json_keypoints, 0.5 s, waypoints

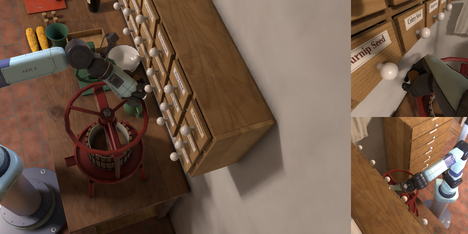R 409 -479 1243, 62 -34 -71, -49 -87 -1, 6, tips 17 32 125, 20 47 121, 4 60 125, -13 67 121, -20 39 95. Camera -140 -696 2175, 46 6 -88, 41 -90 15
{"arm": {"points": [334.6, -437.9, 1328.4, 414.9, -467.5, 1243.3, 402.3, -490.1, 1243.2], "thumb": [17.0, 32.5, 125.0], "index": [20.4, 46.9, 120.7], "middle": [4.1, 59.7, 125.3], "ring": [-12.8, 67.3, 121.3], "little": [-20.3, 39.3, 95.3]}}

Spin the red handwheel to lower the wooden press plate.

{"arm": {"points": [244.8, -508.7, 1328.1, 313.6, -559.1, 1243.0, 298.9, -574.6, 1243.1], "thumb": [16.2, 37.5, 122.9], "index": [20.3, 47.3, 121.5], "middle": [3.6, 59.5, 125.9], "ring": [-12.7, 67.0, 121.2], "little": [-20.3, 41.1, 97.8]}}
